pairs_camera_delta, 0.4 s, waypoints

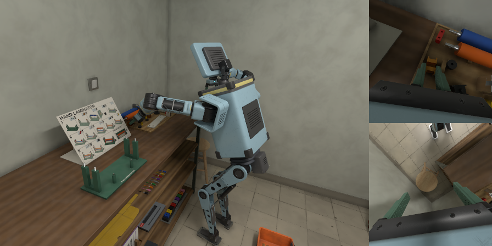R 234 -264 1849, -6 91 41, -74 23 -63, 110. L -412 -4 1637, -73 54 43, 24 -38 89, 24. Base. Camera 719, 5 -91 -41

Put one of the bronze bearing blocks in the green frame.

R: position x=+0 y=+0 z=+0 | L: position x=+5 y=-26 z=-23 rotation rx=+0.0 ry=+0.0 rz=+0.0 grip=-24 | base forward=+0 left=+0 turn_left=+0.0
